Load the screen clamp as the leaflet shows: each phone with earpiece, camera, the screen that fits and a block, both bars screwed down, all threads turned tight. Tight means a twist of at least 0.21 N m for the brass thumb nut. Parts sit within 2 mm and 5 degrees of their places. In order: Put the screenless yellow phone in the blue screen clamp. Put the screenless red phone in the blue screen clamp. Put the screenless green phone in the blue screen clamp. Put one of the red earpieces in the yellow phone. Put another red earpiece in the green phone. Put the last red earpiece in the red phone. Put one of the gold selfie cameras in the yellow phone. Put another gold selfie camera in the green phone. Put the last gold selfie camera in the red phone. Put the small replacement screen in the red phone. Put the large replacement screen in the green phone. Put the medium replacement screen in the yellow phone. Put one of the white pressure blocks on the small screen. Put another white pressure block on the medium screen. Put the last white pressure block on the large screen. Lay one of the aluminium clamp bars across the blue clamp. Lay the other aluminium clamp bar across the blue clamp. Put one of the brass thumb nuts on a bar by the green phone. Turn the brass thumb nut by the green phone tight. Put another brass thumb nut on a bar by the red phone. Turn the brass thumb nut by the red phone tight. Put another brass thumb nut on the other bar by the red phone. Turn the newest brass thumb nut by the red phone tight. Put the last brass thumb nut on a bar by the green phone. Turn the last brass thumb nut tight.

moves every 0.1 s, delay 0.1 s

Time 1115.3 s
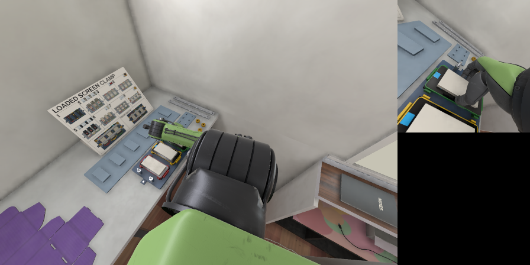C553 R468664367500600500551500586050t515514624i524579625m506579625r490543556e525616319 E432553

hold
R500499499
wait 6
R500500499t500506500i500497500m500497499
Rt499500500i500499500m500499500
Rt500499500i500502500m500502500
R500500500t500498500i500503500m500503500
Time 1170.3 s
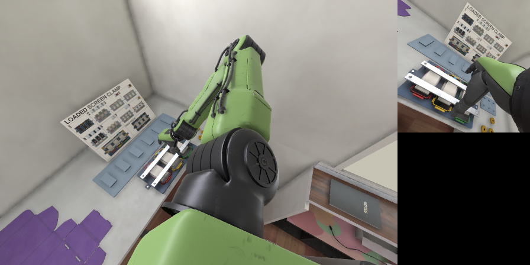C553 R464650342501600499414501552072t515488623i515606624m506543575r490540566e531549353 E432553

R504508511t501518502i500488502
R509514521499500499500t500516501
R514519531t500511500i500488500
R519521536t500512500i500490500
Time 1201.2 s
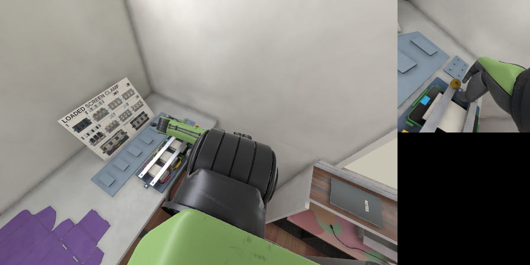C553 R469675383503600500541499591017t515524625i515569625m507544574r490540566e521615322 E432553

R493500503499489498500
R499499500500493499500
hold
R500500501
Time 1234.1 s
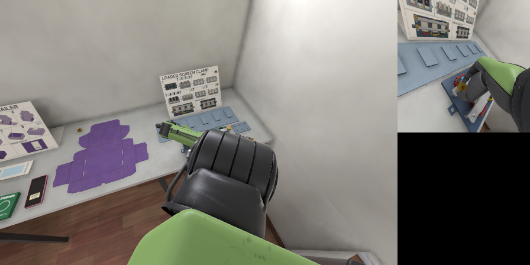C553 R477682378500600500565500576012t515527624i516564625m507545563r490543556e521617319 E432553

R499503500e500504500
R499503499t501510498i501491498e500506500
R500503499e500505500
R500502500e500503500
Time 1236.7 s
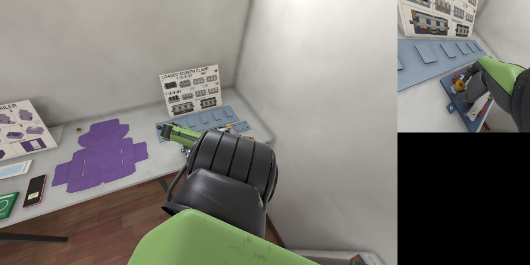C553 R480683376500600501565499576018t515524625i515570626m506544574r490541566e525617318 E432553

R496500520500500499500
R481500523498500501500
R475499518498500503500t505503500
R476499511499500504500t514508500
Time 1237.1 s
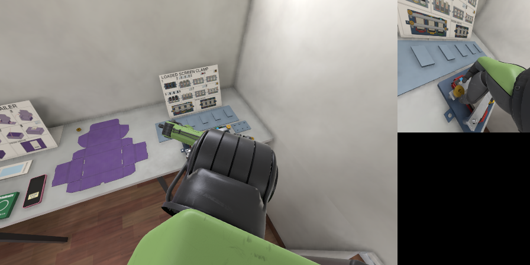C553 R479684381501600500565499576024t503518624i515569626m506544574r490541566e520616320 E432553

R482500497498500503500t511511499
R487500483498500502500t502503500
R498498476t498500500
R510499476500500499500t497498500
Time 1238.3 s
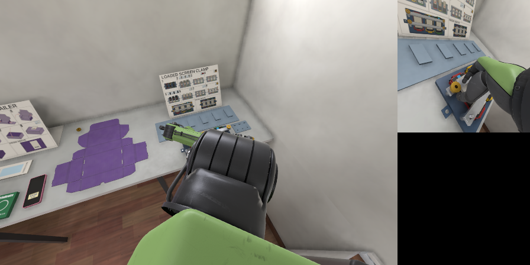C553 R482684378502600502565498576018t513523624i515568625m506544574r490541566e525616319 E432553

R474498513498500504500t510506500
R477499503498500503500t511511500
R485501489498500502500t504505500
R494499481499500502500t499501500
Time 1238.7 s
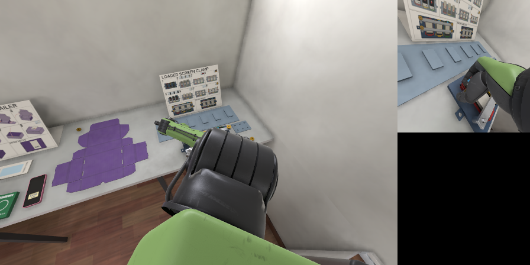C553 R473683383498600499565502576017t516524624i515569625m506544574r490541566e516616320 E432553

R508499475500500500500t498499500
R519500475501500498500
R525502481501501496500i499499500
R526502486501501496500i497490499
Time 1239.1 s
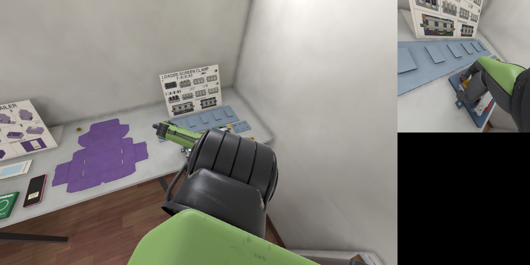C553 R473683375497600499564503576021t515525624i518578626m506544574r490541566e521618317 E432553

R519498501503501498500i499489499
R514499515503501498500i500496499
R501501524i500499500
R489502525499500500500i500501500
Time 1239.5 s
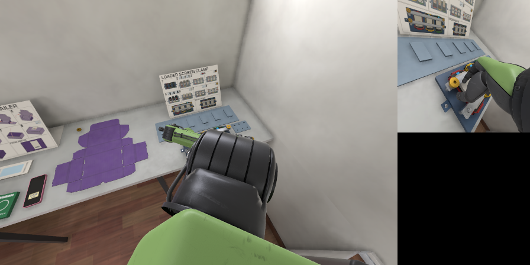C552 R482683376501600502566498575016t515525624i515568625m506544574r490541566e526617319 E432553

R481500520498500501500
R476498516498500503500t509505500i500501500
R476499505498500504500t512510500
R480501492498500503500t507509499
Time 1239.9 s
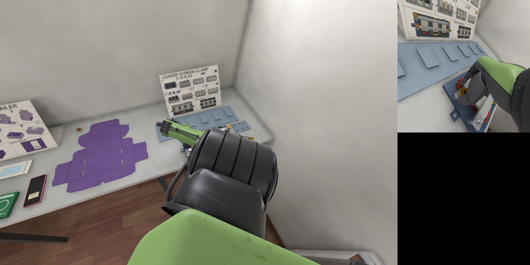C552 R476683384500600500565500576023t512519625i515569625m506544574r490541566e517616322 E432553

R491500482t501502500
R501498480t498499500
R514499477501500499500
R523500479501500497500
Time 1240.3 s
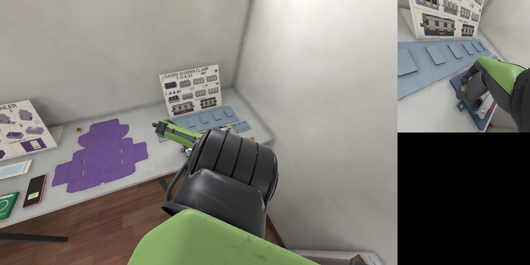C553 R471683378497600498565504576016t517526624i515570625m506544574r490541566e517618319 E432553

R530502485501501495500i498495499
R525501493502501497500i499487499
R513499501i500493499
Ri499499500
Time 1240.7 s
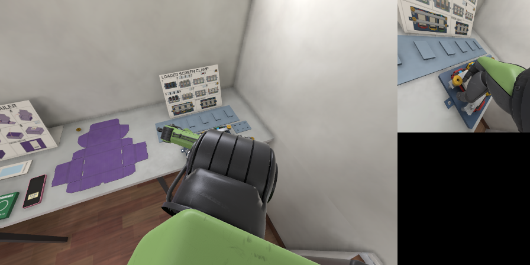C553 R480683373500600501565499576017t515525624i516570625m506544574r490541566e526617317 E432553

R498501503500500500500i499501500
R499500501i500502500
hold
R501499500
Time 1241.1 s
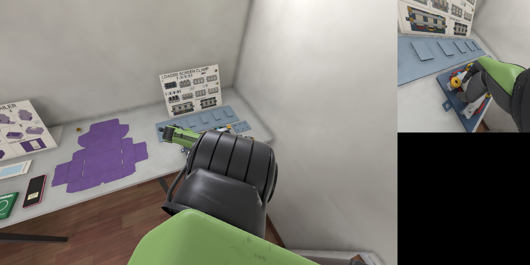C553 R481683374501600501565499576017t515525624i515569625m506544574r490541566e527617317 E432553

R503499507501500499500
R503499516
R493500523500500500500
R481499524499500501500
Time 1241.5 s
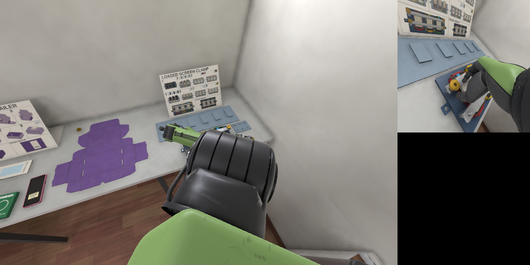C553 R482683377502600502565497576017t515525624i515569625m506544574r490541566e526616318 E432553

R476498518498500503500
R477499510499500503500t511509500
R482501496498500503500t508510499
R487500483498500503500t502503500
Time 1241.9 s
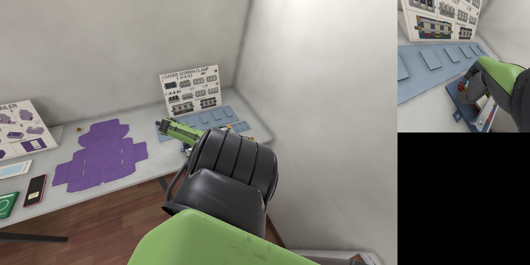C553 R474683383499600500565501576019t515523624i515569625m506544574r490541566e517616321 E432553

R498498476499500501500t499500500
R510499476500500499500
R519501480501500498500t498499500
R527503482501501496500
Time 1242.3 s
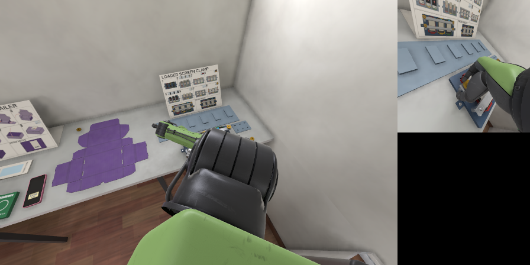C553 R472682376496600499564503576019t516525624i518574626m506544574r490541566e519618318 E432553

R527501491502501497500i497487499
R521498506504501498500i499488499
R509500517502501498500i500497500
R498502521i500501500
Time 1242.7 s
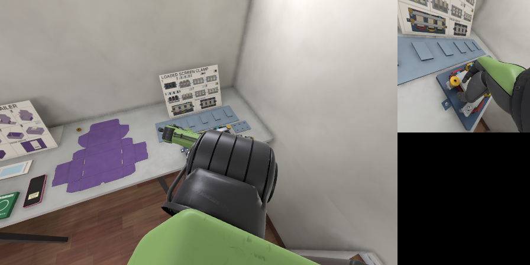C552 R481682375500600502565498576016t515525624i515568625m506544574r490541566e527617318 E432553

R485501523499500500500
R477499521498500502500i500502500
R474498512498500504500t509505500
R478499502498500503500t512510500
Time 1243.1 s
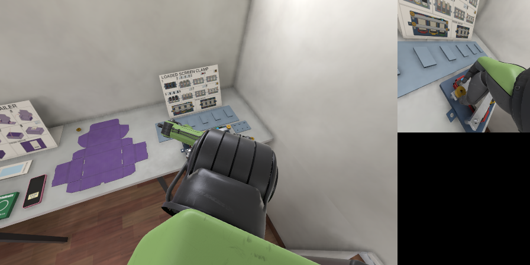C552 R477683382500600500565500576025t506516624i515569625m506544574r490541566e519616321 E432553

R485501489498500502500t505505500
R493499482499500502500t500501500
R508499475500500500500t498499500
R519500474501500498500
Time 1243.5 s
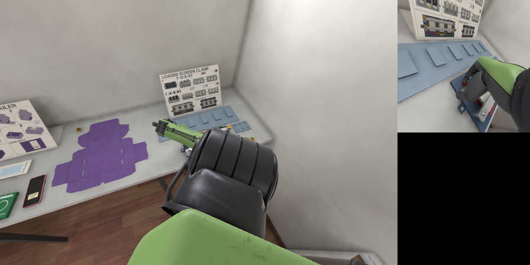C553 R471683379497600498565504576016t517526624i515569625m506544574r490541566e516617319 E432553

R525502481501501496500
R524502487501501497500i497488498
R518498502503501498500i499488498
R514499516503500498500i500496500
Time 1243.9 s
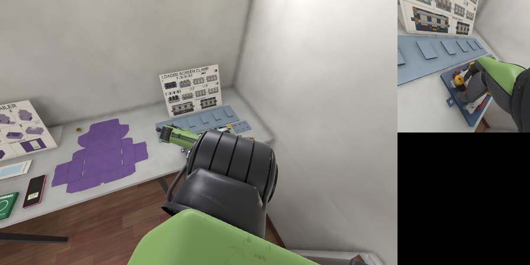C553 R479683372499600500565501576018t515525624i515571625m506544574r490541566e525618316 E432553

R502501524i500500501
R489501524499500500500
R481499520498501501500i500501500
R476498515498500503500t508504500
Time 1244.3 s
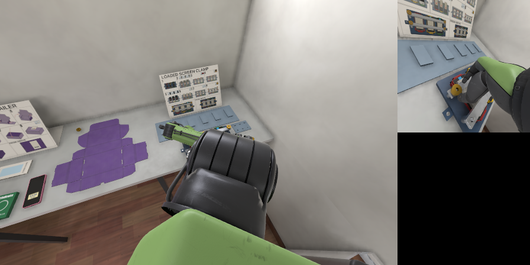C553 R481683379502600501565498576020t508521624i515569626m506544574r490541566e523616319 E432553

R476499505498500504500t511510500
R480501492498500503500t507509500
R490500483t501502500
R501498479t498499500
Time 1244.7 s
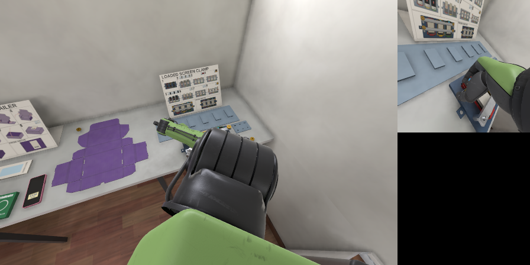C553 R472683381497600498565503576016t517526624i515569625m506544574r490541566e516617319 E432553

R514500477501500499500
R524501479501501497500
R530503485501501495500i498495499
R525501493502501497500i499487498
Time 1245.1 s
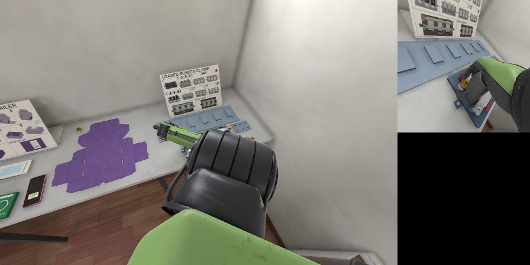C553 R476683374498600499565502576022t515525624i517580627m506544574r490541566e523617316 E432553

R512498501i499493499
R503500502i499499500
R499501502500500500500
Ri500501500
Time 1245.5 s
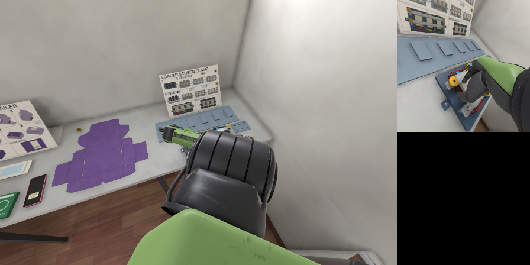C553 R481683374500600502565499576016t515525624i515568625m506544574r490541566e527617317 E432553

Ri500501500
hold
hold
R502502509500500499500
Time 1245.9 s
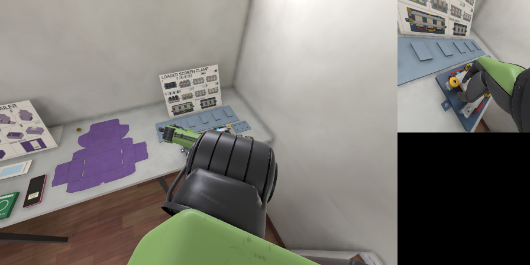C553 R481683374500600502565498576017t515525624i515569625m506544574r490541566e527617317 E432553

R502502517
R493500523
R482499524499500501500
R477498519498500502500
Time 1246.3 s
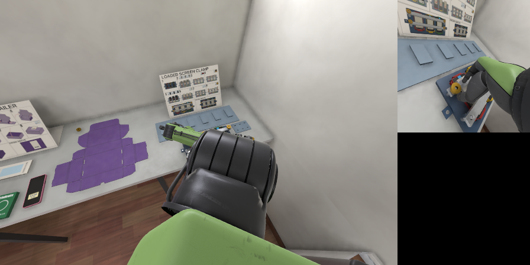C553 R481684379502600501565498576019t511522624i515569625m506544574r490541566e524616319 E432553

R478499513499500503500t511508500
R481500499498500503500t508511499
R485500486498500503500t502504499
R493498480t499500500
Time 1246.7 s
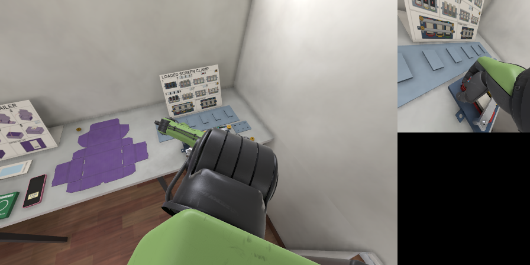C553 R473684383498600498565502576017t516525624i515569625m506544574r490541566e516616320 E432553

R503499479
R514500479501500498500
R524502480501501497500t499499500
R530503486501502496500i498495499
